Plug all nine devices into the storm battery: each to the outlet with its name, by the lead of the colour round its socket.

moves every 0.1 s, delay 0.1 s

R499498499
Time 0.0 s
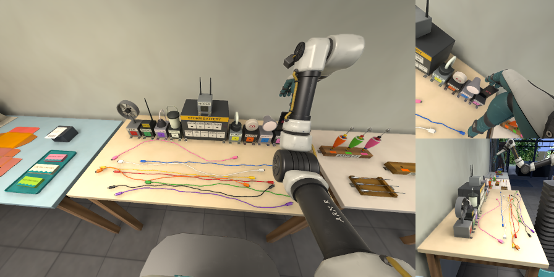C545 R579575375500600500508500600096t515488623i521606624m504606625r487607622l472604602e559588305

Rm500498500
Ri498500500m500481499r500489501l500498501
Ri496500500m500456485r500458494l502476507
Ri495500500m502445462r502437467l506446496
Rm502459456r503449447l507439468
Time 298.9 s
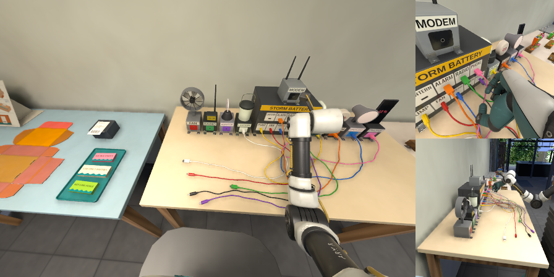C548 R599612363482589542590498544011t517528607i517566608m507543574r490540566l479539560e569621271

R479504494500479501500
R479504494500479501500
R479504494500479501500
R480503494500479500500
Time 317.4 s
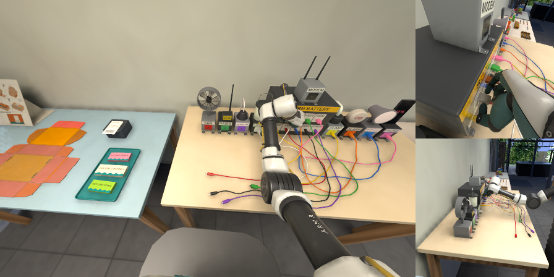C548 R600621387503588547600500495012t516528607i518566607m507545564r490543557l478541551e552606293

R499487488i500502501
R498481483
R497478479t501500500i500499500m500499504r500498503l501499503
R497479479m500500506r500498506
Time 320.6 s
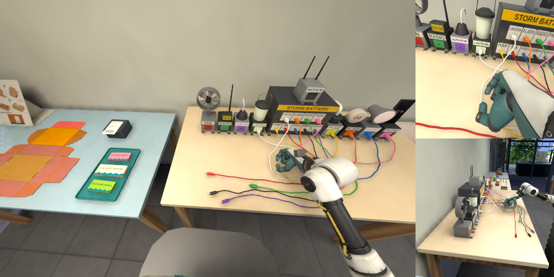C547 R571634330455588513528500596009t518530606i518564607m506544574r490540566l479539560e594620226

R490507487500492500500
hold
hold
hold
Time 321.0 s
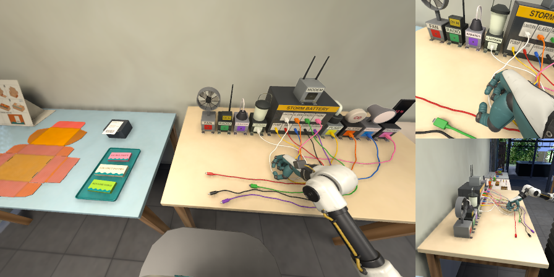C547 R568637325454588509518500598009t518530606i518564607m506544574r490540566l479539560e598616220

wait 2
R499499501
R499499502
hold
R499499501
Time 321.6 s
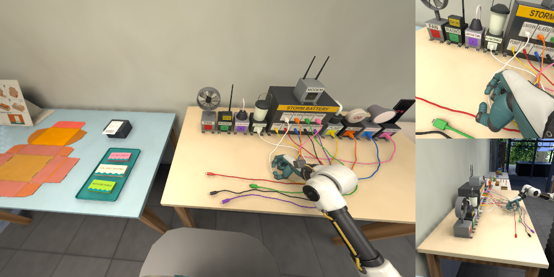C547 R568637326454588509518500598009t518530606i518564607m506544574r490540566l479539560e598616220

hold
hold
B496502500
B487509500
B474517500
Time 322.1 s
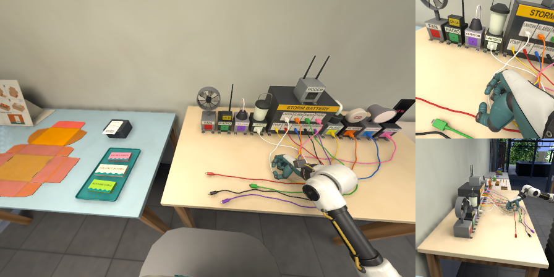C548 R568637325454588509518500598009t518530606i518564607m506544574r490540566l479539560e598616220

B466523501
B464523501
B473518500
hold
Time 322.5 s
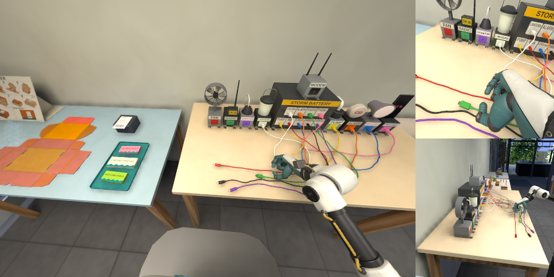C547 R568636326454588509518499598009t518530606i518564607m506544574r490540566l479539560e600616222

hold
hold
hold
hold
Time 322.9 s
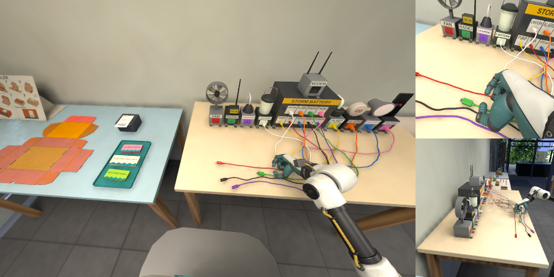C548 R568637326453588509519500598009t518530606i518564607m506544574r490540566l479539560e597616220

hold
hold
hold
hold
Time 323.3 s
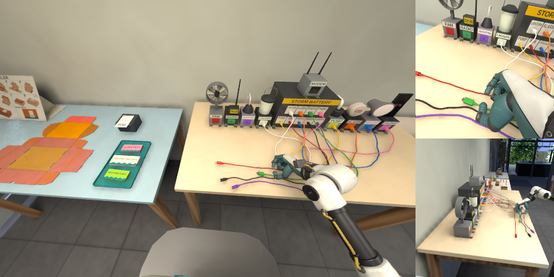C547 R568636326454588509518500598009t518530606i518564607m506544574r490540566l479539560e598616220

hold
hold
R488507502
R478515504
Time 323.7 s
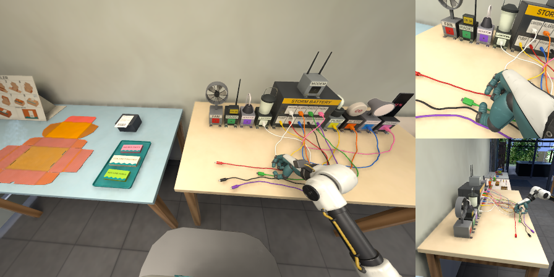C547 R568637326454588509518500598009t518530606i518564607m506544574r490540566l479539560e598616220

R475522505
R482524503
R491522501
R497518500
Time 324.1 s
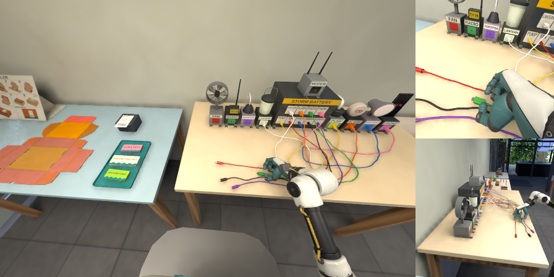C548 R561645327454588509518500598009t518530606i518564607m506544574r490540566l479539560e580629223

R499509500
hold
Rt499500501
Rt499504501i500496501
